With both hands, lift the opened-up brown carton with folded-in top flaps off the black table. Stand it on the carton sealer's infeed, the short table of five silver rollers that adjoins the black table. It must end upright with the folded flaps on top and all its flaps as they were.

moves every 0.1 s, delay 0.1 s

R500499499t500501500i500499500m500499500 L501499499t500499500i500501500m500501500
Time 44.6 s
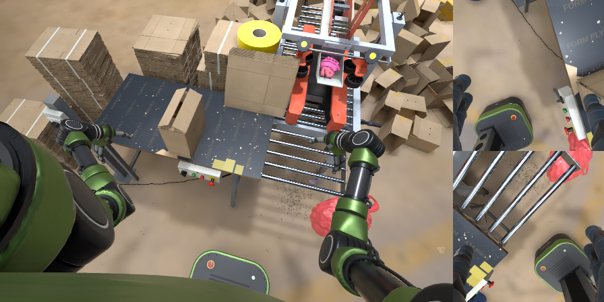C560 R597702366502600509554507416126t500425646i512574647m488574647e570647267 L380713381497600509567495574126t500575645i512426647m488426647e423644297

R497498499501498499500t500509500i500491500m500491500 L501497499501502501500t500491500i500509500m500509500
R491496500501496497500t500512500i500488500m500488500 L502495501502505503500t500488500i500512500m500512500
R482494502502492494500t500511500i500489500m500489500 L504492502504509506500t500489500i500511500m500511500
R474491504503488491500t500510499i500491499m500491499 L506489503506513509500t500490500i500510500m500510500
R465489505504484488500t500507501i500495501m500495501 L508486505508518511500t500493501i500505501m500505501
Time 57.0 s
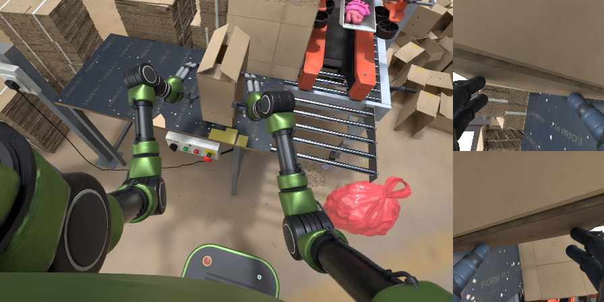C560 R520653406471530591518408536091t500445646i512556647m488551647e551644278 L479652417566530569498592462095t500556645i512442646m488444647e448646303

R566499492t500502500i500497500m500502500 L578501490i500503501
R566499492t500501500i500498500m500503500 L577500490
R566500492i500499500 L577500489t500501500i500504500
R566499493t500501500 L577500489
R566499493t500500501m500502499 L577501489i500504500
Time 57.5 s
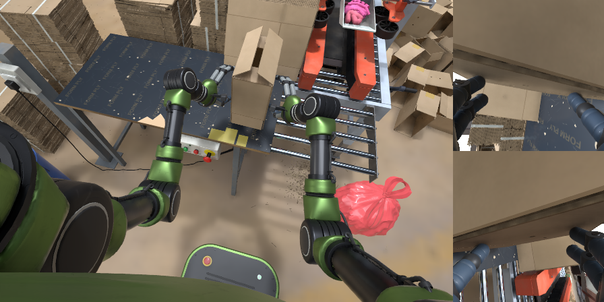C560 R550654403471530591518408536093t500444645i512555646m488553647e561645276 L508653414567529568499592462095t500556645i512443647m488444647e457646302

R566499493 L577501490
R566499493 L577501490t500501501i500504501
R566500492501501501500t500501500i500501500m500501500 L577500489
R565500492 L577500489i500504501
R565500492 L577500489
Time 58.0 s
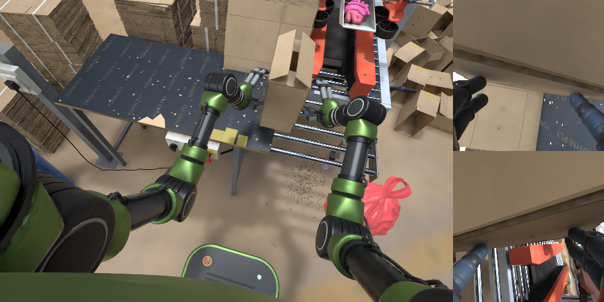C560 R576654400471530591518408535094t500443646i512554646m488555646e569644276 L535654412567529568499592462096t500557646i512444647m488444647e465644304

R565499493t500501500 L577500489
R565500493 L577500489t500497500i500504500m500503500
R565499494 L576500489t500493500i500506500m500506500
R562502494 L574503489500502498500t500492500i500507500
R558507494 L569507489i500507501
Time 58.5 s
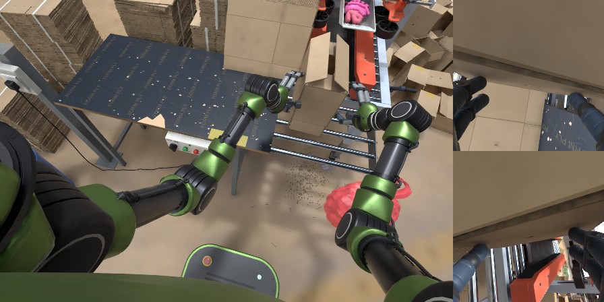C560 R606655397472529591518408535094t500443645i512554646m488555646e581639279 L564655409567529568499592462094t500556646i512443646m488447647e478638308

R549515494 L560514490t500497500i500504501m500499500
R537523496 L548520492t500499500i500503501m500498500
R523528497 L535526493t500501500i500502500m500497500
R511531499 L522529495m500497500
R502529500 L513527496t500502500i500501500
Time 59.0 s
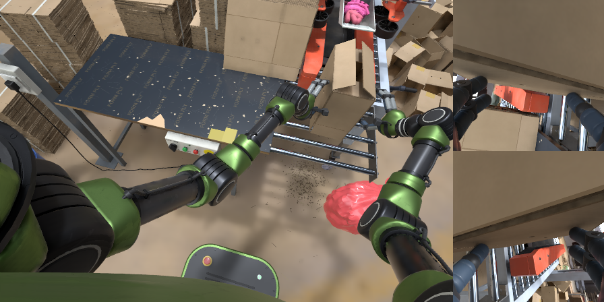C560 R627661394472529591518408535094t500444645i512555646m488555646e591633282 L586662406568529568499593462090t500553645i512445647m488448647e489631311

R497523501 L508521497m500498500
R494516501 L505514497
R493511500 L504510497
R493507500 L504506497t500502500
R493504501 L504503497i500499500
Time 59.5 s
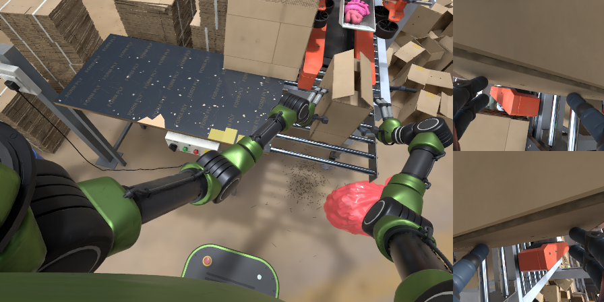C560 R630671394472529591518408535094t500444645i512555646m488555646e593632283 L588672406568529568499592462092t500554645i512445646m488446647e492629312

R493502501
L504499497m500499500
hold
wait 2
R500499499 L497498499
R507499497 L489497501
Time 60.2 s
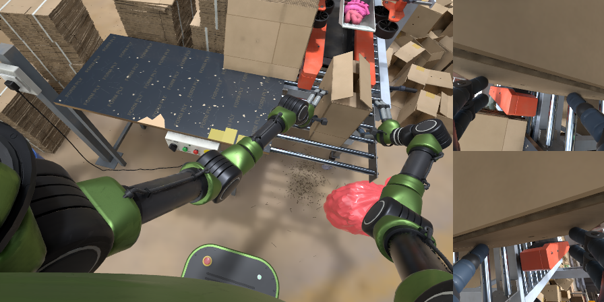C560 R630672394472529591518408535094t500444645i512555646m488555646e593632283 L588673406568529568499592462092t500554645i512446646m488445647e492629312

R518498490 L477497501
R525498481t500499500i500501500 L467498498t500501500
R522495469 L464496486t500501500
R514493459 L466494472m500499500
R505492448 L467492459
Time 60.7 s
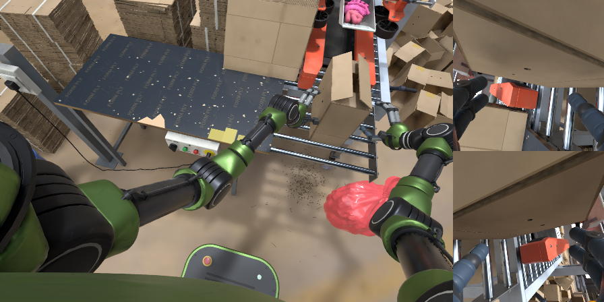C560 R637672389471529591519408535095t500443646i512555646m488555646e597631281 L580672405569528567499592462094t500556645i512445646m488445647e485635308

R501491442 L467491451
R499492445 L471492453
R499493456 L477493462501500500500
R498495473 L486496477
L493498489
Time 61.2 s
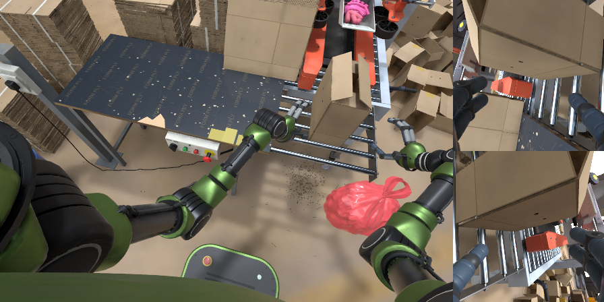C560 R639669368472529592519408535095t500443645i512555646m488555646e591640268 L568669388569528567499592462095t500557645i512445646m488444647e472646293

hold
R499500499
hold
hold
hold
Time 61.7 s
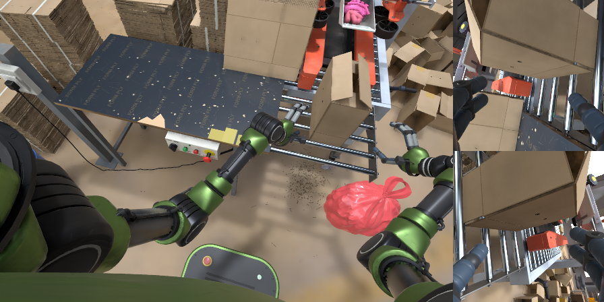C560 R639669365471529591519408535095t500443645i512555646m488555646e590642266 L566669385569528567499593462095t500557645i512445646m488444647e470648290

hold
R497499500 L498500500
L497500500
hold
hold
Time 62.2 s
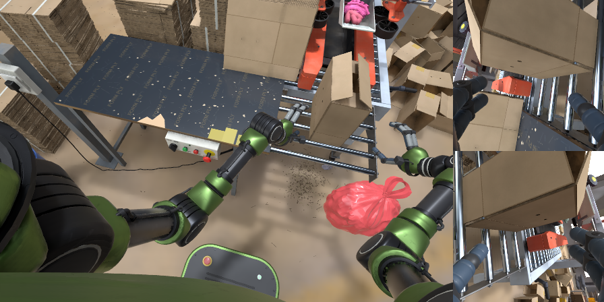C560 R638669365471529591519408535095t500443645i512555646m488555646e590642266 L566669385569528567499593462095t500557645i512445646m488444647e470648290

R499498499
hold
hold
hold
hold
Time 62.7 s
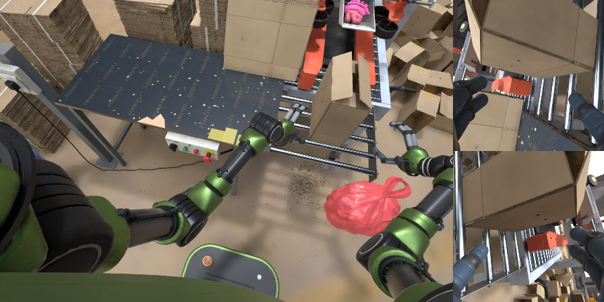C560 R638669365471529591519408535095t500443645i512555646m488555646e590642266 L565669385569528567499593462095t500557645i512445646m488444647e470648290

hold
hold
hold
hold
hold
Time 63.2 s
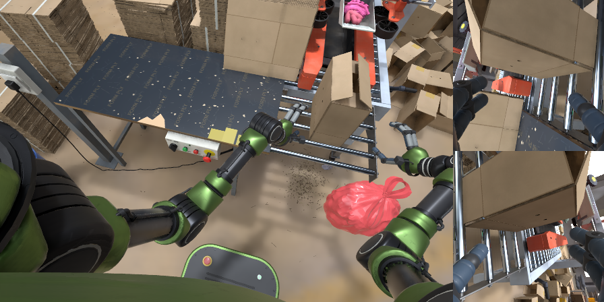C560 R638669365471529591519408535095t500443645i512555646m488555646e590642266 L565669385569528567499593462095t500557645i512445646m488444647e470648290

done
